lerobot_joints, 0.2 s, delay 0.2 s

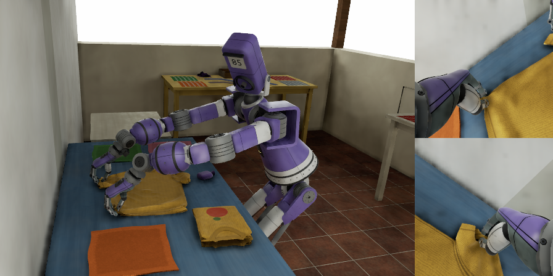R joints 105 4 -79 30 52 -47 36, 760 -74 812, 4 0 -100, 100 -1 4, 0, tips 16 44 120, 20 59 124, 4 59 123, -13 60 121. L joints 117 34 -106 64 68 -42 46, 708 212 824, 1 0 -100, -100 0 -1, 0, tips 17 -45 121, 21 -59 126, 4 -54 124, -12 -51 122. Torso joints 369. Base. Camera 746 1500 1560, -27 -91 -32, -96 27 5
{"right_j1.pos": 105.2, "right_j2.pos": 4.2, "right_j3.pos": -78.8, "right_j4.pos": 30.2, "right_j5.pos": 51.6, "right_j6.pos": -47.3, "right_j7.pos": 36.1, "right_grip.pos": 0, "right_thumb_x.pos": 16.3, "right_thumb_y.pos": 44.4, "right_thumb_z.pos": 119.8, "right_index_x.pos": 20.3, "right_index_y.pos": 59.4, "right_index_z.pos": 123.7, "right_middle_x.pos": 4.1, "right_middle_y.pos": 59.1, "right_middle_z.pos": 123.1, "right_ring_x.pos": -12.7, "right_ring_y.pos": 60.0, "right_ring_z.pos": 121.5, "left_j1.pos": 117.0, "left_j2.pos": 33.5, "left_j3.pos": -106.4, "left_j4.pos": 64.4, "left_j5.pos": 67.9, "left_j6.pos": -42.1, "left_j7.pos": 45.9, "left_grip.pos": 0, "left_thumb_x.pos": 16.5, "left_thumb_y.pos": -45.3, "left_thumb_z.pos": 121.5, "left_index_x.pos": 21.4, "left_index_y.pos": -58.6, "left_index_z.pos": 126.1, "left_middle_x.pos": 3.9, "left_middle_y.pos": -53.5, "left_middle_z.pos": 124.0, "left_ring_x.pos": -12.4, "left_ring_y.pos": -51.0, "left_ring_z.pos": 121.6, "t1.pos": 369.2, "forward.pos": 0.0, "left.pos": 0.0, "turn_left.pos": 0.0}

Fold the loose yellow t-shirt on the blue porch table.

{"right_j1.pos": 104.8, "right_j2.pos": 5.0, "right_j3.pos": -79.1, "right_j4.pos": 31.8, "right_j5.pos": 51.0, "right_j6.pos": -47.9, "right_j7.pos": 37.1, "right_grip.pos": 0, "right_thumb_x.pos": 17.2, "right_thumb_y.pos": 53.7, "right_thumb_z.pos": 116.9, "right_index_x.pos": 20.3, "right_index_y.pos": 50.4, "right_index_z.pos": 121.7, "right_middle_x.pos": 4.0, "right_middle_y.pos": 55.8, "right_middle_z.pos": 123.2, "right_ring_x.pos": -12.7, "right_ring_y.pos": 57.0, "right_ring_z.pos": 121.5, "left_j1.pos": 116.9, "left_j2.pos": 33.4, "left_j3.pos": -106.3, "left_j4.pos": 64.3, "left_j5.pos": 68.0, "left_j6.pos": -42.1, "left_j7.pos": 45.8, "left_grip.pos": 0, "left_thumb_x.pos": 18.0, "left_thumb_y.pos": -63.6, "left_thumb_z.pos": 113.0, "left_index_x.pos": 19.8, "left_index_y.pos": -39.6, "left_index_z.pos": 118.1, "left_middle_x.pos": 4.8, "left_middle_y.pos": -48.6, "left_middle_z.pos": 121.7, "left_ring_x.pos": -12.4, "left_ring_y.pos": -50.9, "left_ring_z.pos": 121.6, "t1.pos": 369.0, "forward.pos": -0.1, "left.pos": 0.0, "turn_left.pos": 0.0}
